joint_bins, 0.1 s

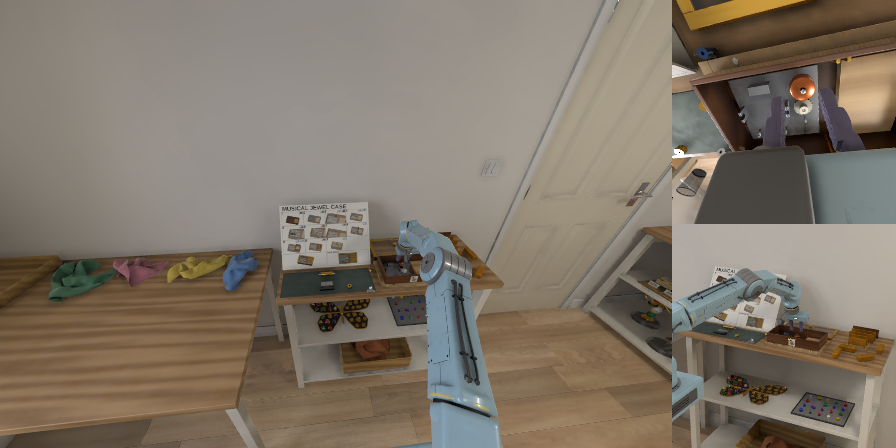R joints 23 71 24 44 -39 62 -26, 793 -192 865, 28 0 -96, 3 -100 1, 35. Torso joints 525. Base. Camera 29 175 1536, 85 -8 -52, -10 -100 0

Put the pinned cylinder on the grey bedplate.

125 125 135 133 117 132 119 90 127 128 128 128
